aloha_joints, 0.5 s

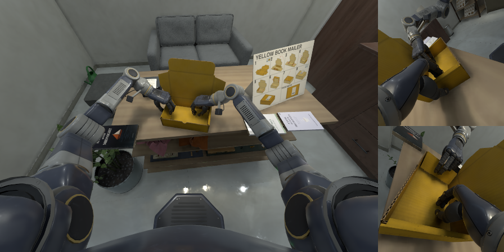R joints 29 52 -59 72 75 -65 -45, 569 -47 20, 7 17 -98, 37 91 19, 9, tips 17 35 124, 24 59 125, 7 60 125, -10 41 66, -21 40 59. L joints 25 69 -66 41 109 -90 -92, 566 115 38, -4 -22 -97, 22 95 -23, 24, tips 16 -23 126, 24 -62 125, 6 -62 124, -10 -45 58, -22 -42 51. Torso joints 501. Base. Head 0 54. Camera 101 -1 553, 58 0 -81, 0 -100 0
[0.434, 1.212, -1.155, 0.708, 1.905, -1.566, -1.608, 0.25, 0.016, -0.023, 0.126, 0.024, -0.062, 0.125, 0.006, -0.062, 0.124, -0.010, -0.045, 0.058, -0.022, -0.042, 0.051, 0.502, 0.908, -1.026, 1.250, 1.317, -1.138, -0.782, 0.10, 0.017, 0.035, 0.124, 0.024, 0.059, 0.125, 0.007, 0.060, 0.125, -0.010, 0.041, 0.066, -0.021, 0.040, 0.059, 0.501, 0.000, 0.000, 0.000, 0.000, 0.951]

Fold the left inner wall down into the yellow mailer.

[0.418, 1.186, -1.099, 0.586, 1.961, -1.617, -1.698, 0.00, 0.020, -0.064, 0.109, 0.021, -0.044, 0.118, 0.005, -0.045, 0.116, -0.010, -0.042, 0.061, -0.021, -0.040, 0.056, 0.497, 0.886, -1.035, 1.216, 1.314, -1.124, -0.817, 0.36, 0.015, 0.009, 0.127, 0.023, 0.059, 0.125, 0.007, 0.060, 0.125, -0.010, 0.041, 0.065, -0.021, 0.040, 0.058, 0.500, 0.000, 0.000, 0.000, 0.000, 0.951]
